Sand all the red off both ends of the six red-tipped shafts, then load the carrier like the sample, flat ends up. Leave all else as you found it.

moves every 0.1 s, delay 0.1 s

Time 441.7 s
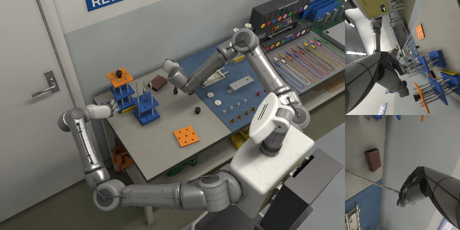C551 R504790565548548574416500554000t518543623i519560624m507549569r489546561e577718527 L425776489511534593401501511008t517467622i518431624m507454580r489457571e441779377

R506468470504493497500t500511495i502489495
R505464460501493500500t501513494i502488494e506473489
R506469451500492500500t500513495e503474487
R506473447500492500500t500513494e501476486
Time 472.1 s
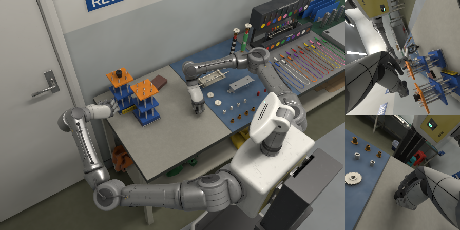C551 R532832529500600500535500406023t515531634i525571635m506570635r489544564e602759544 L425776489511534593401501511008t517467622i518431624m507454580r489457571e441779377

R509463509501495500500t500513496e503480501 Le500500505
R514456515501493500500t500513497r500501498e505476501
R517453519500491500500t500514496r500501499e506476500
R519453521499491500500t500516495i499491497m500493497e508477499
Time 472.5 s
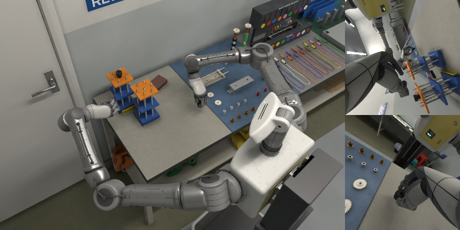C551 R535819532500600501541500409023t515531634i525571635m506570635r489545561e605751544 L425776489511534593401501511008t517467622i518431624m507454580r489457571e441779377

R519453522500490500500t500519495i499490497m500492497e506478499 Le499498503
R519453522500490499500t500519494i499489497m500491497e504473497
R519453522500490499500t500519494e501462494
R519453521500490499500t500519494e499456491
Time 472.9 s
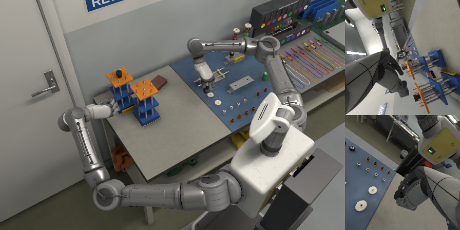C551 R542800542499600500553500415023t515531634i526570635m507570635r489546560e609741544 L425776489511534593401500511008t517467622i518431624m507454580r489457571e441778377

R519452521500490499500t500519494e498452487
R519452521500490499500t500519494e497456486
R519452522501490500500t500519494e493450481
R518456520501491500500t500519494e488447476
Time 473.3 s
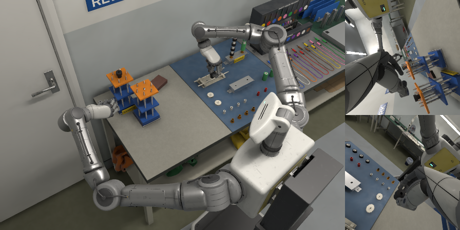C551 R549781550500600499565500424023t515531634i526570635m507570635r489546560e610722540 L425776489511534593401501511008t517467622i518431624m507454580r489457571e441779377

R516461517501492499500t500519495e484450473
R512471512501494499500t500519495e484466479
R506485506t500519494e488484489
Rt500519494
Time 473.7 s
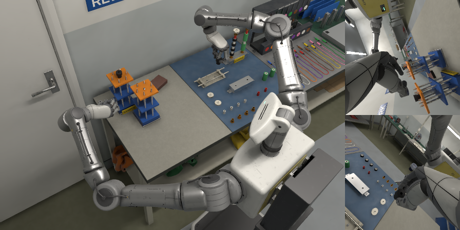C551 R555765558500600500573500432023t515531634i526570635m507570635r489546560e607702529 L425776488511534593401501511008t517467622i518431624m507454580r489457571e441779377

Rt499513496i498493498m500495498
R502500500t499513497
Rt499513497
Rt499513497
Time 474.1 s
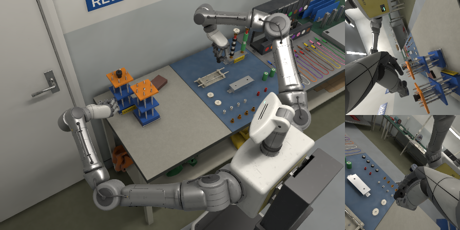C551 R555765558500600500573500432023t515531634i525570635m507570635r489546560e607701529 L425776489511534593401501511008t517467622i518431624m507454580r489457571e441779377

Rt499513496
Rt499513496
R502500499t499513496
Rt499513496
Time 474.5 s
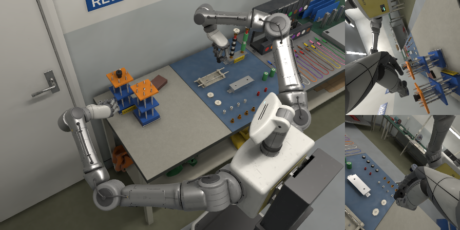C551 R556765558500600500573500432023t515530634i525570635m507570635r489546560e607701529 L425776489511534593401501511008t517467622i518431624m507454580r489457571e441779377

Rt499513497
R501499499t498513497 B500500501
Rt498513497 B502502509
Rt498513496 B506505522
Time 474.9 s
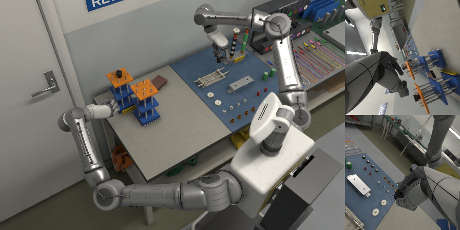C551 R556765558500600500573500432023t515530634i525570635m507570635r489546560e607701529 L425776489511534593401501511008t517467622i518431624m507454580r489457571e441779377

Rt498513496 B511510538
Rt498513496 B515513552
Rt498513497 B518516564
R499498497t498513497 B520518572
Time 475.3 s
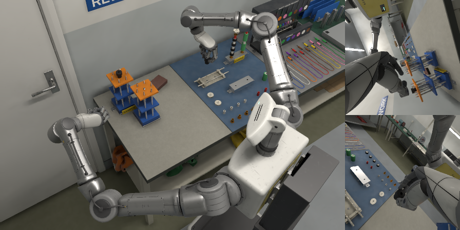C551 R530765553500600500581500441023t515530634i525570635m507570635r489546560e579702530 L409776469499534594400500499008t517467622i518431624m507454580r489457571e437779356

Rt498513497 B520519575
Rt498513496 B520519573
Rt498513496 B518517568
Rt498513496 B516515560
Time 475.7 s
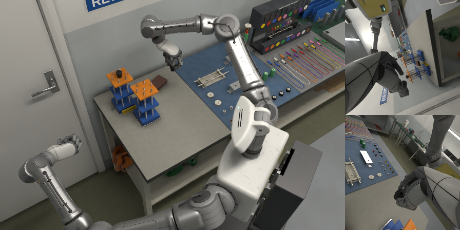C551 R492765539500600500590500457023t515530634i525570635m507570635r489546560e550701527 L388776434482534592402501481008t517467622i518431624m507454580r489457571e437779332

Rt498513497 B512511547
Rt497513497 B509508531
Rt497513497 B504504515
Rt497513496
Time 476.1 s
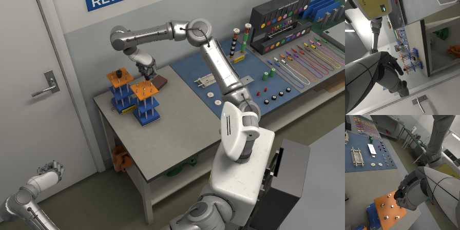C551 R464764523500600501596500470023t515530634i525570635m507570635r489546560e523701520 L377776404469534589406501467008t517467622i518431624m507454580r489457571e440779310

Rt497513496
Rt497513496
Rt497513497
Rt497513497
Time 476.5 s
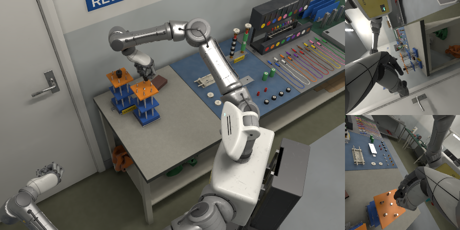C551 R465764524500600500596500470023t515530634i525570635m507570635r489546560e523701520 L378776405469534589406500467008t517467622i518431624m507454580r489457571e440779311

Rt497513497
Rt497513496
Rt497513496
Rt497513496
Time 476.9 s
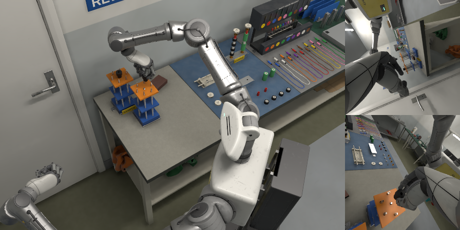C551 R464765523500600500596500471023t515530634i525570635m507570635r489546560e523701520 L377776404469534589406501467008t517467622i518431624m507454580r489457571e440779311

Rt497513497
R500502499t497513497
R499507498t496513497
R497512497500499500500t496513496
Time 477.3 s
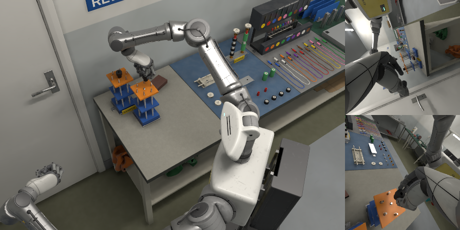C551 R464765523500600500596500470023t515530634i525570635m507570635r489546560e523702520 L377776404469534589406501467008t517467622i518431624m507454580r489457571e440779311

R496515497t496513496
R496513497t496513496
Rt496513496
R501501499t496513497
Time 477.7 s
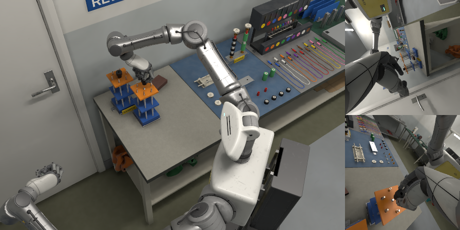C551 R462770522500600500596500471023t515530634i525570635m507570635r489546560e521704520 L377776405469534589406501467008t517467622i518431624m507454580r489457571e440779311

Rt496513497
R502499500t496513497
R501502500t496513496
R501507500t496513496
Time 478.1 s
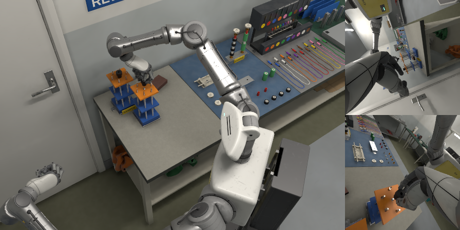C551 R462771522500600500596500471023t515530634i525570635m507570635r489546560e520704520 L377776404469534589406500467008t517467622i518431624m507454580r489457571e440779311

R500510499t496513496
R500510499t496513496e493505498
R501509499t496513496e493504498
R502507500t495513497e495504499
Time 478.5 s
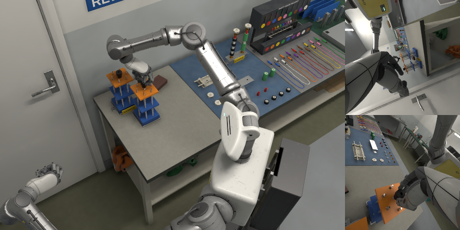C551 R462775522500600500596500471023t515530634i525570635m507570635r489546560e520706520 L377776405469534589406501467008t517467622i518431624m507454580r489457571e440779311

R502505500t495513497
R502504500t495513497
R501503500t495513496
Rt495515496i499492498m500494498
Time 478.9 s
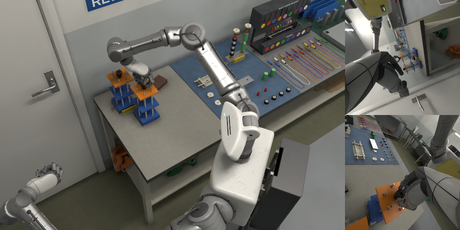C551 R462777522500600500596500471023t515530634i525570635m507569635r489546560e519706521 L377776404469534589406501467008t517467622i518431624m507454580r489457571e440779311

Rt495514496m500495499
Rt495516495i499491497m500494498
Rt496518494i499490497m500493497
R501500500500508500500t495516495i499491497m500494497
R501500500500527500500t495514496i499492498m500495498e500503502
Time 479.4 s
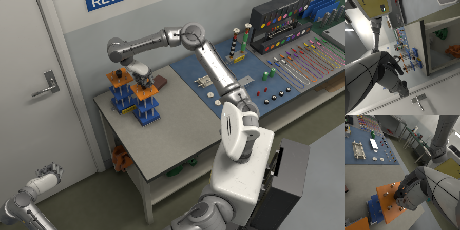C551 R462777522500600500596500471022t515531634i526570635m507569635r489546560e519707521 L377776404469534589406501467008t517467622i518431624m507454580r489457571e440779311

R501500500500542501500t495512497m500496499
R501500501500549501500t495510497i499494498m500497499
R501500501499549501500t496508498i499495499m500498500e523511521
R501500501499549500500t496510498e532518528
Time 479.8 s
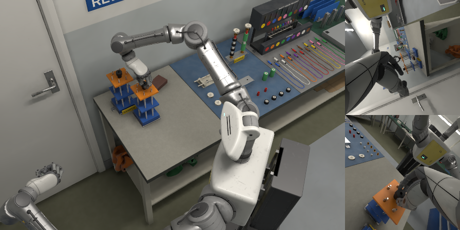C551 R462778522500600501564501423023t515530634i526570635m507570635r489546560e526708526 L377776405469534589406501467008t517467622i518431624m507454580r489457571e440778311

R501500501499549501500t496511497i499494498m500497499e541521531
R501500501500550501500t496511498e546521530
R502500501500550501500t496510498e548515524
R502500500499550501500t496510498i498494499
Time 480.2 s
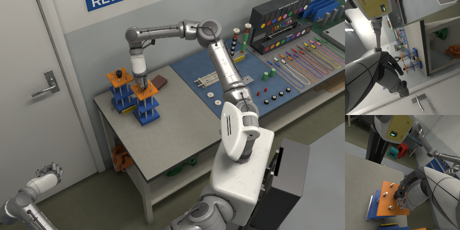C551 R462778522501600501500501400023t515530634i527570635m508570635r489546560e545714538 L377776405469534589406500467008t517467622i518431624m507454580r489457571e440779311

R502500500500549501500t496509497
R502500500500549501500t496510497e543490503
R501500500500540502500t496510497
R501499499500522502500t496509497
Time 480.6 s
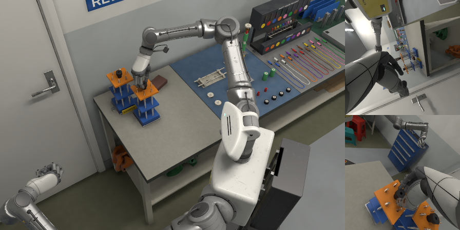C551 R462778522502600500442501418024t515530634i526570635m508570635r489546560e559712540 L377776405469534589406501467008t517467622i518431624m507454580r489457571e440779311

Rt496510497
Rt497507499i499496499m500499500
Rt497507499
R501500500500508500500t497509498m500498500
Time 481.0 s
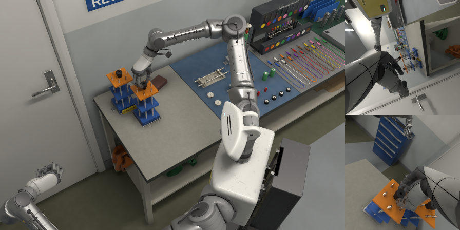C551 R462778522500600500428500431024t515530634i526570635m508570635r489546560e564711540 L377776405469534589406501467008t517467622i518431624m507454580r489457571e440778311

R502500501501525500500t497510497i499495499m499497499
R502500501501539500500t497511497e519486493
R502500500501543501500t497509497i499494498
R502500500500542501500t497509498i499493498m500496499e511491495
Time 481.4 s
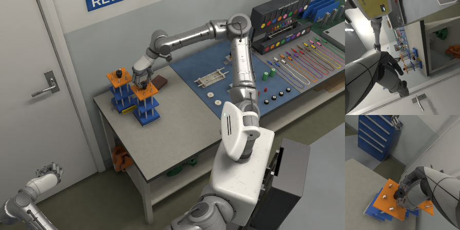C551 R462778523501600500410501456023t515531634i526571635m507570635r489546560e569709539 L377776404469534589406500467008t517467622i518431624m507454580r489457571e440778311

R501500499500541501500t497509498e506505503
R502500499500545501500t497509498e498514507
R502500499500550501500t497510498m500497499
R502500499500554500500t497510498
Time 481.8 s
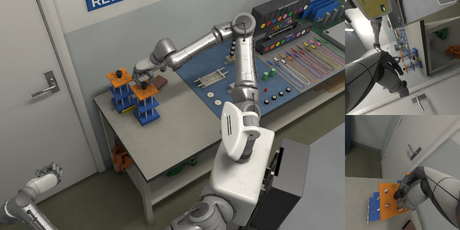C551 R462778522501600500401501514023t515530634i526570635m507570635r489546560e573709539 L377776405469534589406501467008t517467622i518431624m507454580r489457571e440778311

R501500499500556500500t497509497
R501500499501557500500t497509497
R501500499501558499500t497510497e442475477
R501499499501558499500t497510498
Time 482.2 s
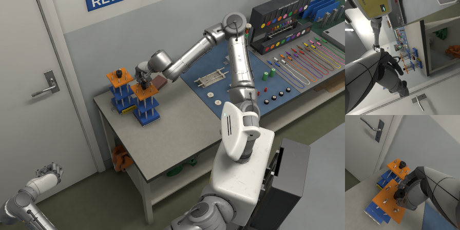C551 R462778522499600499439500579024t515530634i526570635m507570635r489546560e560705536 L377776405469534589406500467008t517467622i518431624m507454580r489457571e440779311

R501499499500557499500t497510498e441479469
R501499499500557499500t497510498i499495499
R501499499500558498500t497511497e446490468
R500500499500558498500t497511497e449494468
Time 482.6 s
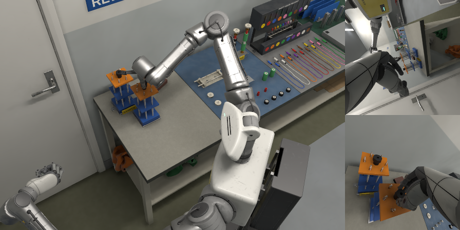C551 R462778522498600499514501599024t515529634i526570635m507569635r489546560e540696525 L377776404469534589406500467008t517467622i518431624m507454580r489457571e440778311

R500499498500555498500t497511497m500498499
R501499498500537499500t497511497
R501500499500516499500t497510497
Rt496509498i499494498
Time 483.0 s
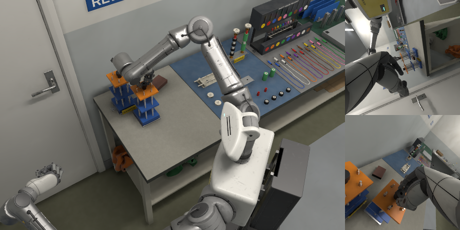C551 R462778522499600501575500566024t515530634i526570635m507570635r489546560e525695516 L377776404469534589406501467008t517467622i518431624m507454580r489457571e440779311

Rt496510498
Rt496508498i499495498
Rt497506498i499496499m500498499
Rt497506498
R501500500t497506498
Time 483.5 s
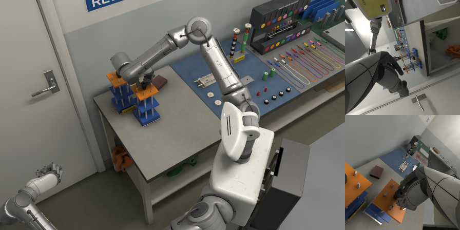C551 R462778522500600500577500564024t515530634i526571635m507570635r489546560e524695515 L377776404469534589406501467008t517467622i518431624m507454580r489457571e440779311

Rt497506499
Rt497506499
Rt497506499
Rt497506499
Rt498503499i500497499m500499499
Rt500501500i500499500m500499500
Rt500499500i500501500m500501500
Rt500499500
Rt500499500i500501500m500501500
Rt500498500i500501500m500502500
Rt499496500i500505500m500505500
Rt499495500i500505500m500506500r500498505
Rr500497507
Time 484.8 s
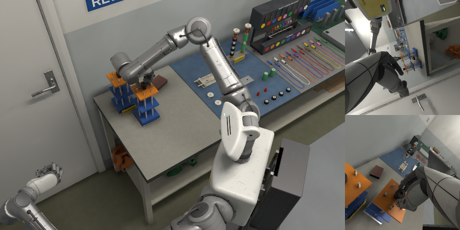C551 R462778522500600500577500564032t515526634i526575635m507575635r489546560e524695515 L377776404469534589406501467008t517467622i518431624m507454580r489457571e440779311

Rr500497507
R501499500500490500500r500499506
R502499500500469500500r500500504
R502499500499451500500e528498516
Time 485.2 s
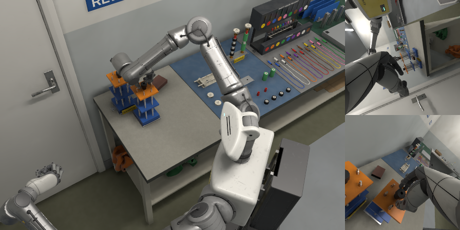C551 R462778522500600500570500571038t514523634i526578635m507578635r489543569e524695516 L377776404469534589406501467008t517467622i518431624m507454580r489457571e440779311

R503499500499443500500r500500502
R503499500500442501500r500500501
R502500501500442501500e548512529
R502500501500443501500
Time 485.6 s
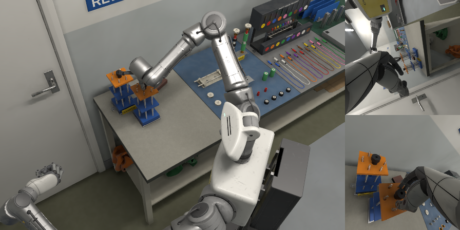C551 R462778521500600500500500600038t514523634i526578635m507578635r489543571e539696524 L377776404469534589406501467008t517467622i518431624m507454580r489457571e440779311

R502499500499442501500
R502499500499442501500e553526525
R502499501500442501500
R502499501500443501500
